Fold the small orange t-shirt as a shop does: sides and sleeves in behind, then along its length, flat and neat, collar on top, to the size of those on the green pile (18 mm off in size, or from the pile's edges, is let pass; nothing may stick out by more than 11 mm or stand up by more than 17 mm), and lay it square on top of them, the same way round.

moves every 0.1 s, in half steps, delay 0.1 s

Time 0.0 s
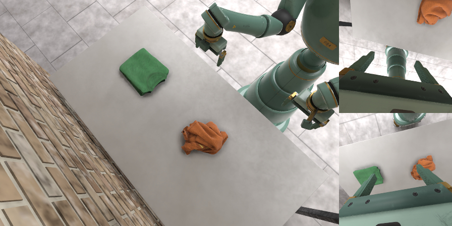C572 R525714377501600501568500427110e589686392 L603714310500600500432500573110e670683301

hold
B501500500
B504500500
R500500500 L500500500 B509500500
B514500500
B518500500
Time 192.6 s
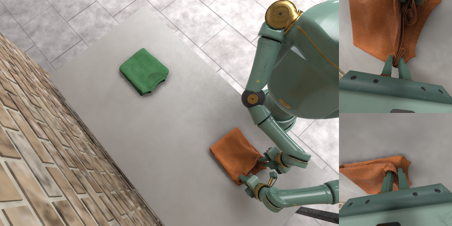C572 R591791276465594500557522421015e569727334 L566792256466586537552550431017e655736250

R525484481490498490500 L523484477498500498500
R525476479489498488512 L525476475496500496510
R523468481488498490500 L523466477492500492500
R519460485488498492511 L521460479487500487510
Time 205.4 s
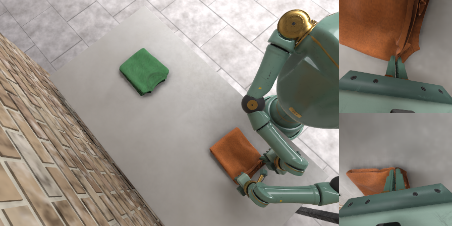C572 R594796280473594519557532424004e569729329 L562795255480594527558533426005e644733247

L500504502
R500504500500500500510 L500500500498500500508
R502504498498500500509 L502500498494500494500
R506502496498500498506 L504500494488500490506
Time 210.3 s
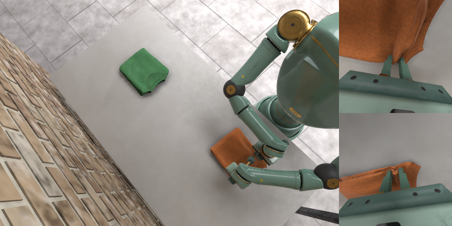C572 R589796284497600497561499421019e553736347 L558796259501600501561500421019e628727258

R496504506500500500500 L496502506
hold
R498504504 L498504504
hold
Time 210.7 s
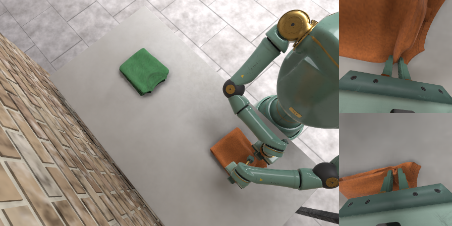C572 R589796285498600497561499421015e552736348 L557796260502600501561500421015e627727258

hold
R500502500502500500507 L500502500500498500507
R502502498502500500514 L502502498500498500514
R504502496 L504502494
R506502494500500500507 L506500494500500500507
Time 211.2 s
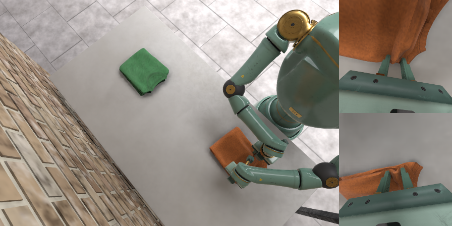C572 R589796285498600498561500421029e553735348 L557796260502600501562500421029e627727258

R506502494 L508502492
R506502494500500500506 L506502492500500500506
R506502494 L506502492
R504502494500500500505 L506502494500500500504
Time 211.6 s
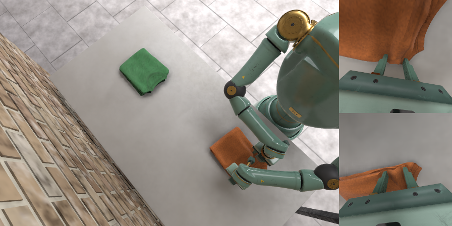C572 R590796283497600498561500421041e554735346 L558796258502600501562500421042e629727257

R504502496
R504500496 L504500496
R504496498 L504496496
R504492498500500500504 L504490496500500500504
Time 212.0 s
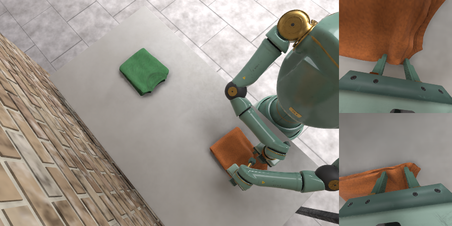C572 R590796283497600498561500421046e554735345 L559796258501600501562500421046e629728256

R504484498502498500500 L504484498502500502500
R506476496502496502514 L504476496504500502510
R512468489504492504500 L508474490504500504500
R521468481506492506513 L511474486506500506508
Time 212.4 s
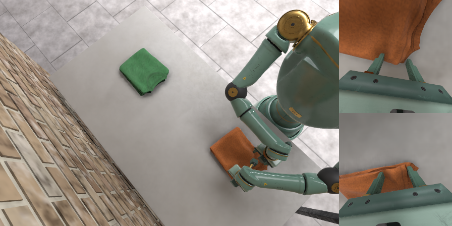C572 R591793282497600498562501422064e554734344 L560793257500600502562502421060e631727254

R525474477508490506500 L513480485508500506500
R523484479506492504500 L513486485506500504500
R514492489502494502500 L508494492
R506496496
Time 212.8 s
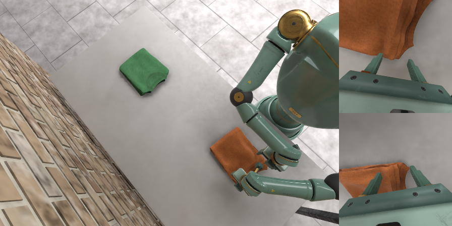C572 R595788278493600503567507426077e559729336 L562789253496600506561507421068e636727249

R500498500500500500500
hold
hold
R502506502 L500504500
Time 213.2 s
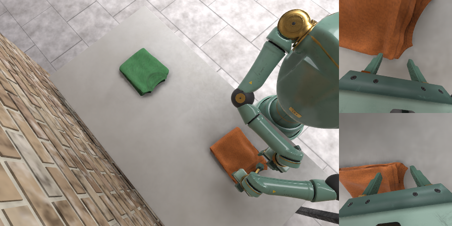C572 R596788277493600503568507427077e559729335 L563789253496600507561508421068e637727248

R500512502 L500510502
R500518502 L500516502
R500522500 L500520502
R500524500 L498522502
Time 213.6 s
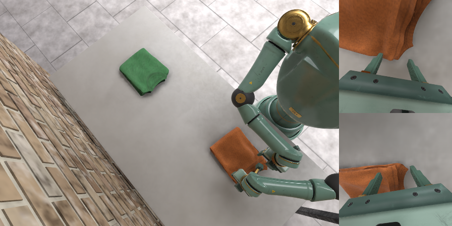C572 R596790277493600503568507427077e560730336 L562791253496600507561508421068e636728249

R500526502 L498520502
R500524502 L498518502
R500520500 L500518502
R502514500 L500514502
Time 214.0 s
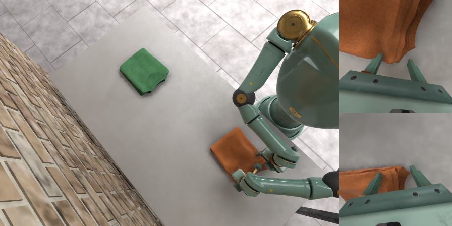C572 R596795277493600503568507427077e562733337 L562795254496600507561508421068e635729251

R502510500 L500510502
R500506502
R500504502
L500504500500500500500
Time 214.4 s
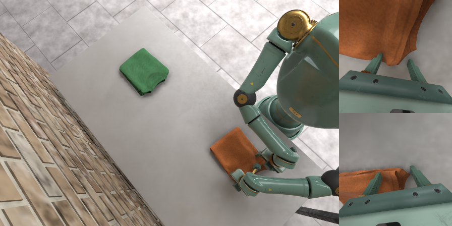C572 R596797277492600503568507427077e563734337 L562797254496600507561508421068e635730252

hold
hold
R500504502498500498496 L500504502498500498496
R498504504498500496492 L498504504498500498492
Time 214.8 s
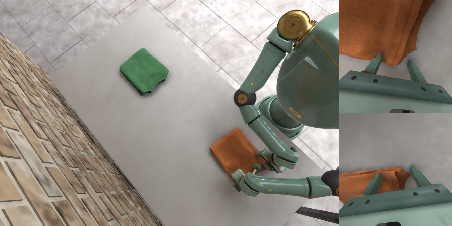C572 R596797277492600503568508427077e563734337 L562797254496600507561508421067e635730252

R498504504498500496500 L498504506496500498500
R498506504496500496497
R498506504498500498490 L500506502498500498500
hold
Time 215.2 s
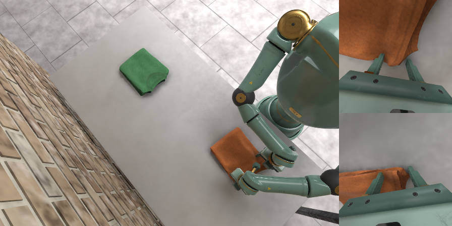C572 R595797278493600501568506427060e561734338 L561797254497600506561507421059e634730253

R500506500498500498509
hold
hold
hold
hold
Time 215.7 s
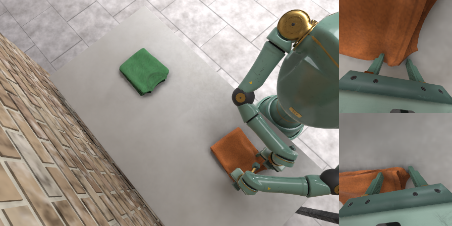C572 R596797278493600501568505427068e561734338 L561797255497600506561507421059e634729253

R496506504502502500494 L500506502500500500497
R494508506504502502490 L498506504502500500493
R496506506 L498506506
R496506504502500500493 L498506504500500500494
R494506506 L498506504
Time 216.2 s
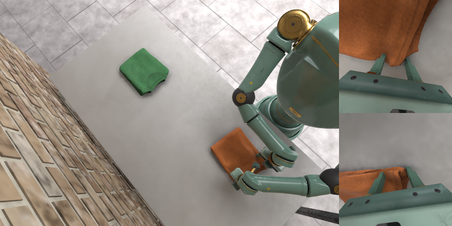C572 R595797278492600503568508427058e561734338 L561797255496600508561508421052e634730253

R496506506500500500496 L500506504500498500497
R494506506 L498506504
R494506506502500500494 L498506504500500500495
R494506508 L498506504500500502500
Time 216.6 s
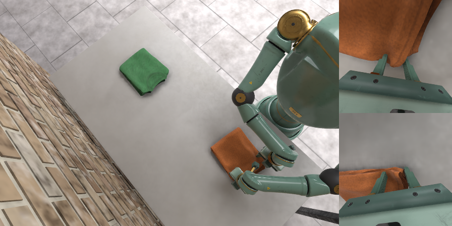C572 R594797279491600503568509427048e561734338 L560797256495600508561509422043e634730253

R494506506502500500495 L498506504500500502497
R494506508 L498506504
R494508506502500500494 L498506504500500500495
R494506508504502502500 L498506506502500500500
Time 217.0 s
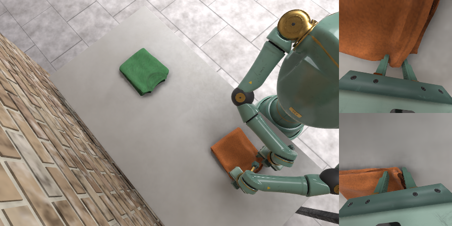C572 R593797280490599505568510427037e560733338 L560797257494599509561511421035e634730253

R496506506504502502495 L498506504502500500496
R494508506504500502500 L498506504502500502500
R496506506 L498506504
R496506506
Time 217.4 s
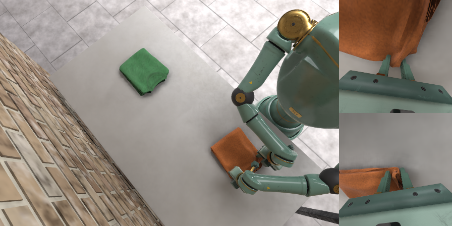C572 R592797281488599507567513427027e560733338 L559797258493599510561513422027e634730254

L500506502500500500500
L500506502
hold
hold
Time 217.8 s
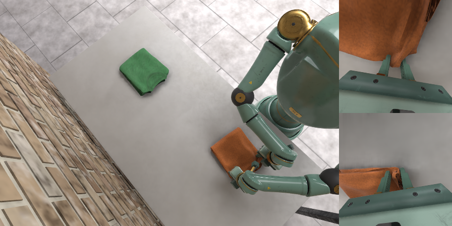C572 R592797281488599507567514427027e560733338 L559797258492599511561513422027e634730253

R496506506504500502494 L498506504502500500494
R494506506506500504490 L498504506504500502490
R494506506506502504500 L498506504504500504500
R494506506506502504492 L498506504504500506493
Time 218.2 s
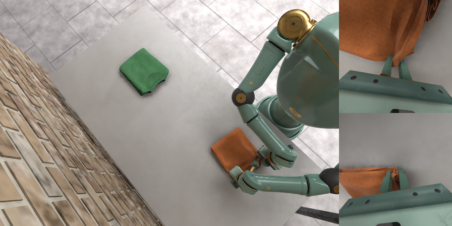C572 R592797282486599510567517428018e561732337 L558797259491599513560516422018e634730254

R494506508508500506500e510504496 L496506506506498506500
R494506508508500506493 L498506504506498506494
R494506506506500504494 L498506504506500504494
R494506506 L498506504
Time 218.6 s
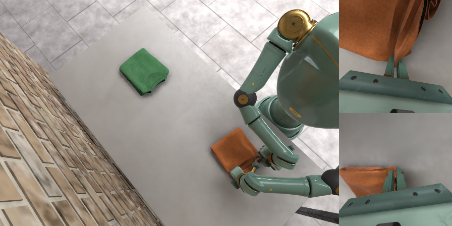C572 R591797283482597514566523428009e562732336 L558797259486598517560521423008e636732253

R496506506
hold
hold
hold
hold
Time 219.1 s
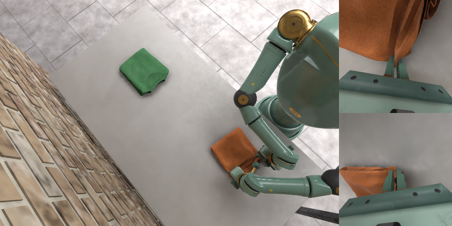C572 R591797283481597514566523429009e562732335 L558797259486597518560522423008e636732253

R498502504 L498500502
R496494504 L498494504
R496486504 L498486502
R498480504 L500478502
R500476504 L500474502
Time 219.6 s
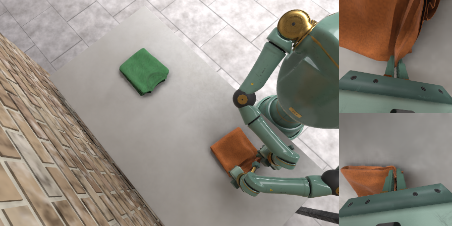C572 R590795283481597514566523429008e561731335 L557796260487598518560522423008e636731252

R500474502 L500474502e499484488
R498476502 L498476502
R498480502 L498478502
R500484502 L500484502
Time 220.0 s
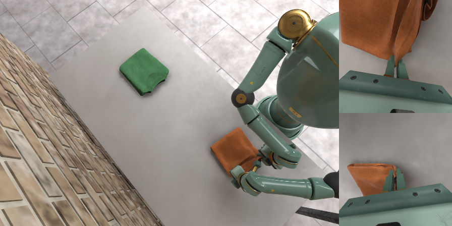C572 R590790284482597514566523429008e559728335 L557790260486598517560522423008e636729250

R500486502 L500486500
hold
hold
hold
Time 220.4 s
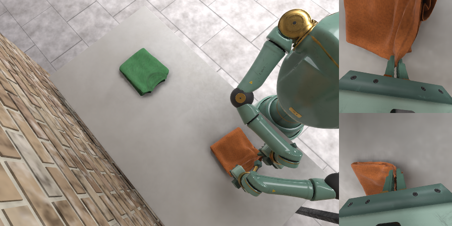C572 R590788284482597514566523429008e558727335 L557788260486598517560522423008e636728249

R502500500
hold
hold
R500488504500502500500 L500488504498500500500
R498476506498504500500 L498476506
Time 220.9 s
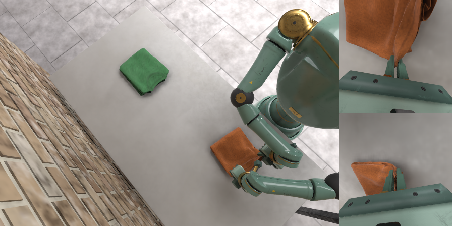C572 R590788284482597515566523429008e558727334 L557788260486598517560522423008e636728249

R494464508496506500500 L496464508496502498500
R493458512494506498500 L494458510496502498500
R491454514494506498500 L491454514496502498500
R491454514494508498500e469478513 L491454516496502498500
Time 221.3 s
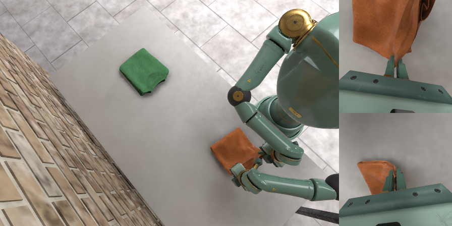C572 R589781285483598512564521426008e554722335 L556781261487598515560520422008e635725248

R489456516494506498500 L489454516496500498500
R489456518494504498500 L489456518496500498500
R487458517494502498500 L487456517494500498500
R487458519 L487458519
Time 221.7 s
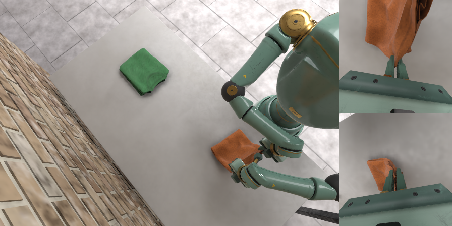C572 R586772288485598508561516422008e547717338 L554772265488599513560517421008e632720248

R485460521496500500500 L485458523496500498500
R485460523494500500500 L485460523494500496500
R485460525494500498500e473480525 L485460525
R483460525496500498500 L483460523494500498500
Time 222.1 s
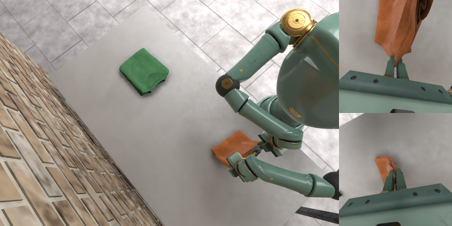C572 R583763293485599504561512421008e541711342 L551763269490599509560513421008e626715250

R483462523496500498500 L483462523494500498500
R485462525494500500500 L483462525494500498500
R483462527494500500500 L483462527494500498500
R483462527494500500500 L483462527494500498500
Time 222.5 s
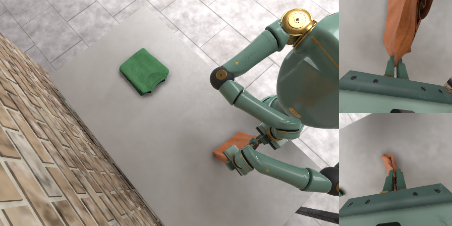C572 R580755298487599500561508421008e535706348 L547755274492600505560509421008e621709254

R483464525494500500500e479480531 L483462525494500498500
R483464523494500498500e481484533 L485462523492500498500
R485460521494500498500e481480531 L485460521
R487458519494500498500 L487458519494500498500
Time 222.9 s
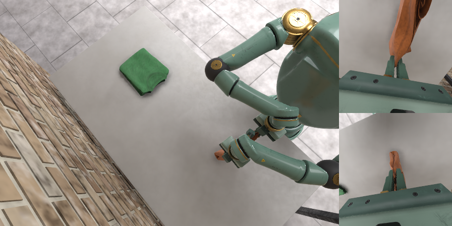C572 R576748303487599495561503421008e530702355 L543748279494600500560504420007e616702259

R489460516496500498500 L489458516
R491464514498500498500 L491462514496500498500
R496470510498500498500 L494470510
R498478506 L496478508498500498500
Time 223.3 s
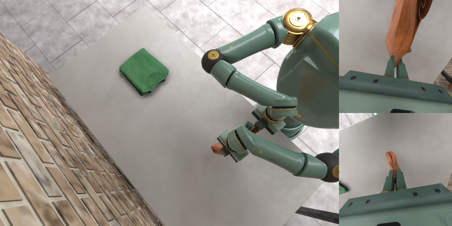C572 R573740306489599491561500421008e527696360 L541739283495600498560501420007e612696264

R500488504 L500488504
hold
hold
L500498500
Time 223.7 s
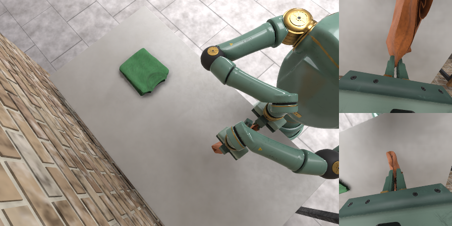C572 R573737307490599490561499421008e526694361 L540737284496600497560500420007e611694266

hold
hold
hold
hold
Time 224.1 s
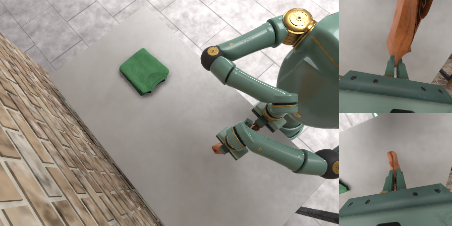C572 R573737307490599491561499421008e526694361 L540737283496600497560500420007e611694266

hold
hold
hold
R496498506500494500500 L502498498500494500500
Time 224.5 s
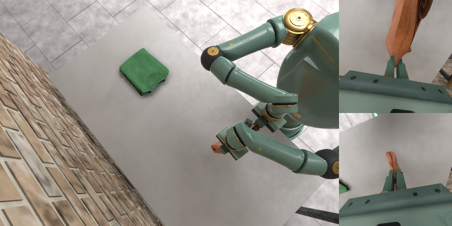C572 R573737307490599491561499421008e526694361 L540737284496600497560500420007e611694266

R490498512502486500500 L504498496500486502500
R481498517502478502500 L506498494500478502500
R479498521502472502500e493520532 L506498494500472502500
R477498523504470502500e493522534 L506498492500470502500
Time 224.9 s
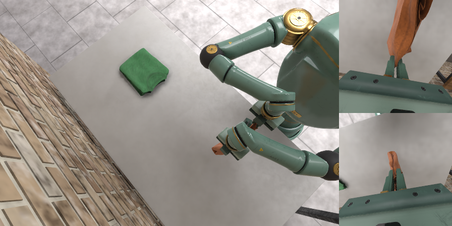C572 R571737309490599490568500427008e525695364 L541736283496600497567500426007e611693264

R475500521504470502500 L506500494500470502500
R475500519504472504500 L506500494500470502500
R475498519504472504500 L506498494500470502500
R475498519504470502500 L508498494500470502500
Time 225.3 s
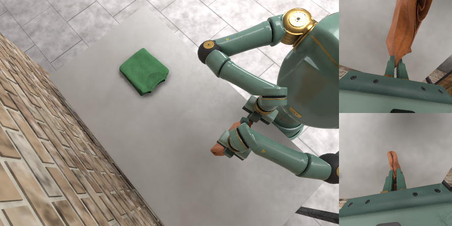C572 R565737314490599491582503443008e524699371 L542736281495600495582502442007e613693262

R473498519504470502500 L508498496502472502500
R471498519504470502500 L508498496502470502500
R471498515504470504500e499518528 L510498496500470502500
R471498513504472502500 L512498501500470502500
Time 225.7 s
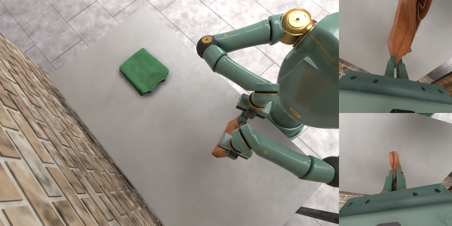C572 R560736317491599491593505462007e523701378 L543736280494600495592503461007e614692260

R471498513504472502500 L514498503502470502500
R471498513502470504500 L512498503502470502500
R471500513502470504500 L512498505500472502500
R470498511504470502500 L512498507500472504500
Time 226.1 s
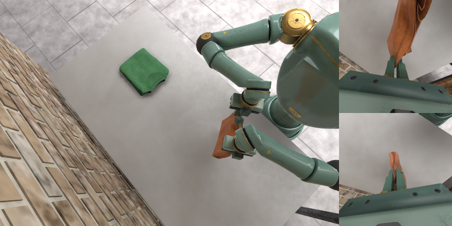C572 R553736320491599491598507483007e523704384 L545736280494600494598505482007e615690257

R470498509504472502500e499500522 L512498507502470504500
R472498507504472502500e499500520 L510498506502470502500
R470498507502470504500e501504518 L512498508502470502500
R470498507502470504500e501502518 L512498510502470502500
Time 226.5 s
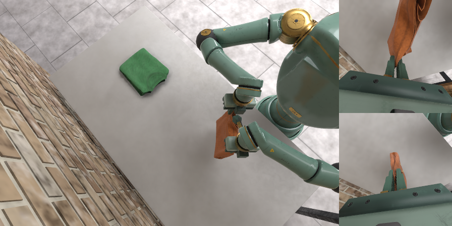C572 R547736322492599492600509504007e523705388 L547736282492599493600508503007e617689255

R470498505504470502500e499498516 L514498509502470504500
R470498503504472502500e502498508 L512498508502470504500
R472498501504472504500 L514498511502472502500
R472498501504470504500 L511498514504472504500
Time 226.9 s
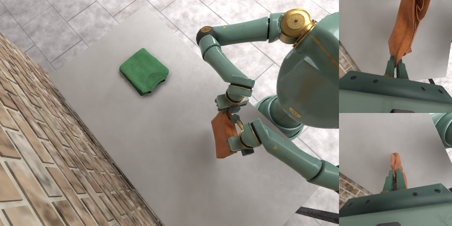C572 R540736323492599492596510526007e524706392 L550736283491599492596510525007e618687253

R472498501506470504500 L511498514506472506500
R472498499506472504500e498492500 L511498514506470506500
R474498497506472506500e498492498 L509498514506470504500
R474498497506472506500e498490498 L509498518506472504500
